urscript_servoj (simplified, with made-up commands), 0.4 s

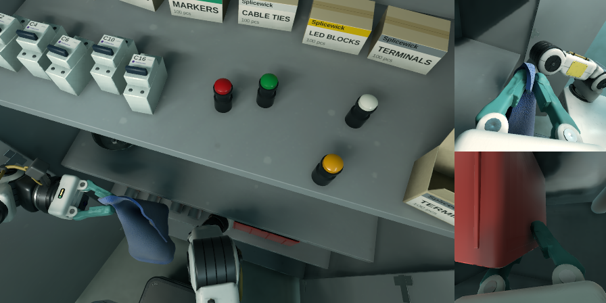R joints -23 71 7 99 55 -53 -31, 514 -55 520, 76 -29 -58, 20 95 -22, 3. L joints 21 -2 -10 130 -105 -108 50, 340 141 982, 14 -99 0, -99 -14 0, 2. Torso joints 428. Camera 279 -105 1504, 39 12 -91, 30 -95 0
right: servoj([-0.4044, 1.2374, 0.1296, 1.7326, 0.9620, -0.9327, -0.5364])
right: rq_move(245)
left: servoj([0.3702, -0.0289, -0.1738, 2.2617, -1.8351, -1.8832, 0.8647])
left: rq_move(248)
set_torso([0.428])

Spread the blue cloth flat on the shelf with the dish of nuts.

right: servoj([-0.4064, 1.2475, 0.1251, 1.7178, 0.9648, -0.9343, -0.5467])
right: rq_move(131)
left: servoj([0.3698, -0.0269, -0.1735, 2.2601, -1.8351, -1.8846, 0.8645])
left: rq_move(255)
